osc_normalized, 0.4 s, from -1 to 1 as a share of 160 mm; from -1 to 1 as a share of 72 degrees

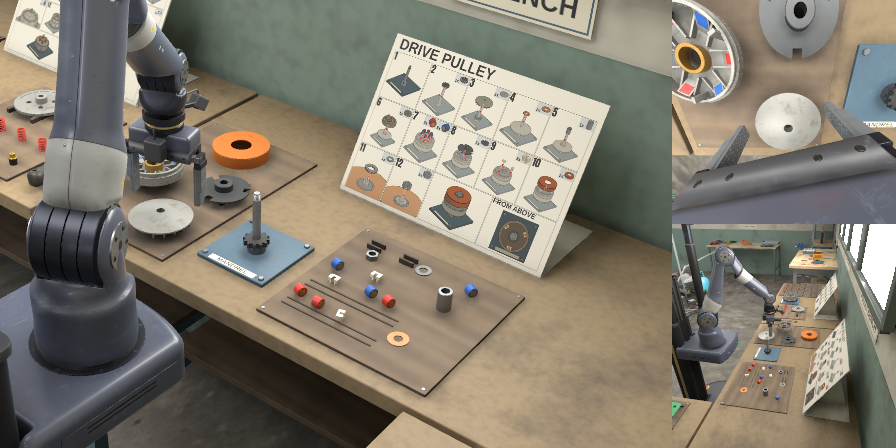R 383 165 60, -1 0 -100, 31 -95 0, 110. Base. Camera -681 -969 1000, 68 49 -54, 61 -79 5

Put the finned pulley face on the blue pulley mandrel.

[0.002, 0.003, -0.035, 0.000, 0.000, 0.000, -1.00, 0.000, 0.000, 0.000]
